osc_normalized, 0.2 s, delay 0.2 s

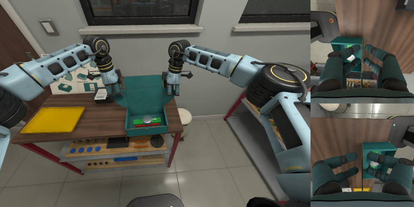R 569 -124 907, -3 10 -99, -100 0 3, 16, tips 19 -16 108, 19 16 108, -19 16 108, -19 -16 108. L 568 134 930, -3 -11 -99, 100 3 -3, 9, tips 19 13 130, 19 -12 129, -19 -11 130, -19 12 130. Base. Head -6 46. Camera 135 -8 1293, 69 -7 -72, -10 -100 0

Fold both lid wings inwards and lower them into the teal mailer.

[0.000, 0.000, 0.000, 0.000, 0.000, 0.000, 0.71, 0.000, 0.000, 0.000, 0.000, 0.000, 0.000, 0.000, -0.006, -0.001, 0.000, 0.000, 0.000, 0.000, 0.000, 0.000, 0.000, 0.000, 0.000, 0.71, 0.000, 0.000, 0.000, 0.000, 0.000, 0.000, 0.000, 0.000, 0.000, 0.000, 0.000, 0.000, 0.000, 0.000, 0.000, 0.000, 0.000]
